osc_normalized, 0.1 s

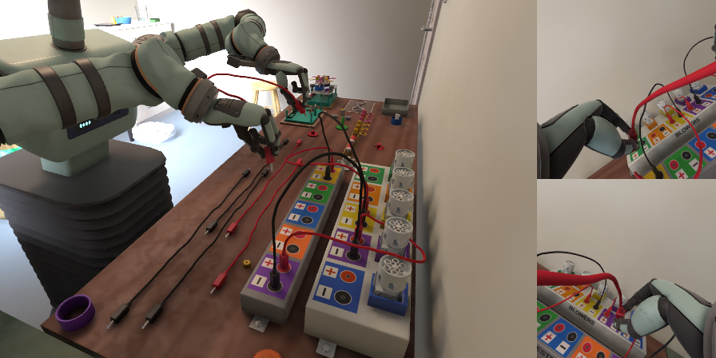R 622 -107 217, 30 32 -90, 95 -4 30, 2, tips 12 29 104, 13 49 105, 5 38 53. L 601 127 223, 39 -27 -88, -92 -2 -40, 2, tips 12 -29 105, 13 -50 105, 6 -38 52. Base. Camera 798 -531 437, -33 79 -51, 93 38 -1

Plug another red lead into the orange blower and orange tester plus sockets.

[0.054, 0.027, -0.098, 0.082, 0.078, 0.000, 1.00, 0.003, 0.011, -0.006, 0.003, -0.015, -0.006, 0.000, 0.000, 0.000, 0.029, -0.002, -0.056, -0.057, 0.015, -0.007, 1.00, 0.000, 0.000, 0.000, 0.000, 0.000, 0.000, 0.000, 0.000, 0.000, 0.000, 0.000, 0.000]
